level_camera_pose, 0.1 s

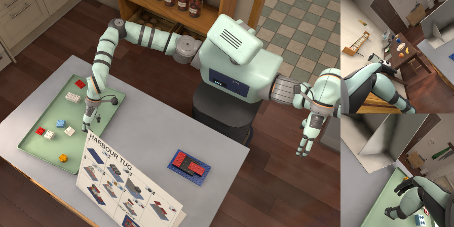R -321 1131 615, 2 100 2, -52 3 -85, 42, tips 13 12 104, 18 67 105, 3 66 105. L 420 864 420, 0 100 0, 28 0 96, 81, tips 13 10 103, 18 -89 104, 3 -90 105. Base. Camera 1199, 0 86 51, 100 0 0
R420783404502600502448503415042t500500500i500500500m500500500 L605716355500600500528500596081t500500500i500500500m500500500 B500500500

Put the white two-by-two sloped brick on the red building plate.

R407783404501600501447502415042
